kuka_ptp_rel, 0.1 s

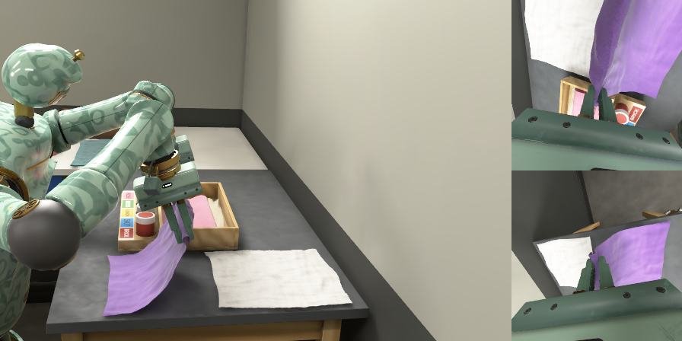R joints 137 66 -85 127 -122 121 -69, 491 -277 150, 32 0 -95, -95 0 -32, 9. L joints 131 -1 -79 94 -132 125 141, 494 -80 150, 31 0 -95, -95 1 -31, 9. Torso joints 113. Base. Camera 402 -1280 585, 20 94 -29, 98 -19 6

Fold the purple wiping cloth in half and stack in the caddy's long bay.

R: PTP_REL {A1 1.27, A2 0.18, A3 1.03, A4 -0.06, A5 -0.57, A6 0.00, A7 -0.22}
R: GRIP(4.7)
L: PTP_REL {A1 2.25, A2 0.00, A3 0.06, A4 -0.09, A5 -0.54, A6 0.27, A7 -0.33}
L: GRIP(4.4)
